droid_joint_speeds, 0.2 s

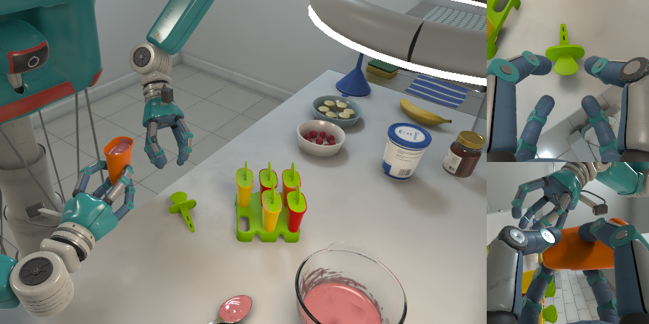R joints 37 25 -36 73 139 -77 -45, 422 -38 139, -33 93 14, 71 15 68, 29, tips 0 -17 122, 22 0 123, 0 25 123, -18 0 122. L joints 107 42 -131 134 2 -53 -96, 413 105 89, 61 -41 -67, 1 -85 53, 43, tips 0 28 123, 28 0 123, 0 -28 123, -28 0 123. Torso joints 536. Camera 889 -396 602, -42 68 -60, 82 56 7

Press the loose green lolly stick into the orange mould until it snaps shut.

[0.00, 0.00, 0.00, 0.00, 0.00, 0.00, 0.00, 0.89, 0.000, 0.000, 0.000, 0.000, 0.000, 0.000, 0.000, 0.000, 0.000, 0.000, 0.000, 0.000, -0.48, -0.30, 0.05, -0.18, -0.16, -0.59, 0.12, 0.65, 0.000, 0.000, 0.000, 0.000, 0.000, 0.000, 0.000, 0.000, 0.000, 0.000, 0.000, 0.000, 0.000]
